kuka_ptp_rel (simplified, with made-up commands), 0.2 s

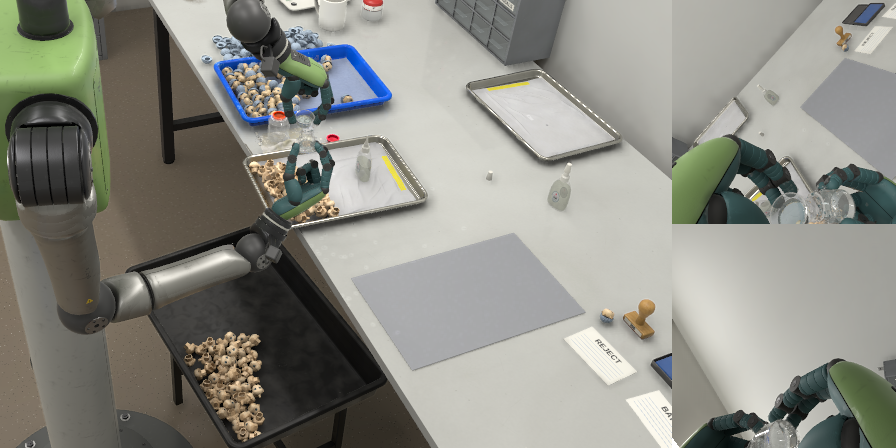R joints -1 -9 -21 86 163 -48 -26, 473 31 297, 1 43 90, 100 1 -1, 24, tips 15 26 125, 24 65 126, 6 65 126, -10 43 56, -22 42 51. L joints 112 32 -103 124 67 -83 94, 471 63 349, 0 4 -100, -100 -1 0, 27, tips 15 -25 125, 23 -68 125, 6 -67 125, -10 -41 60, -22 -40 55. Camera 160 -1213 1233, 22 72 -65, 97 -22 8

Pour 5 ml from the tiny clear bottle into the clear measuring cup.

R: GRIP(8.4)
L: PTP_REL {A1 -1.74, A2 4.85, A3 1.56, A4 1.92, A5 -1.40, A6 4.57, A7 0.88}
L: GRIP(12.2)
